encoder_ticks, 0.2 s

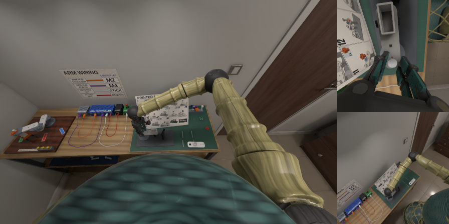R joints 86 1 64 101 81 66 -149, 522 237 109, 0 0 -100, -95 30 0, 31. Torso joints 843. Head 4 52. Camera 125 5 884, 61 4 -79, 7 -100 0
3030,2056,2782,3199,2970,2797,350,31,843,2091,2645

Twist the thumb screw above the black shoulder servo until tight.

3034,2056,2779,3200,2974,2795,205,31,843,2093,2645
